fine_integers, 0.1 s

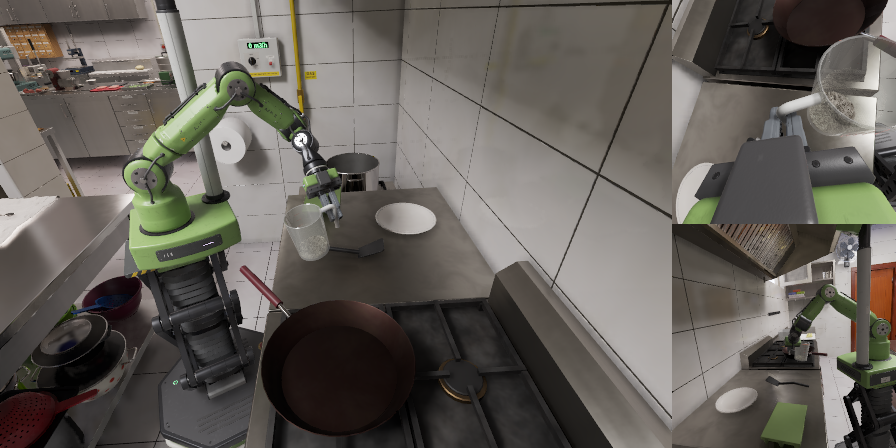R 289 414 208, 73 2 -68, -9 -99 -12, 11. Camera 986 81 672, -76 36 -54, 45 89 -4
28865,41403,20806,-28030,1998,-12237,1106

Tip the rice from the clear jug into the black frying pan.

28860,41372,20826,-28059,1982,-12275,21
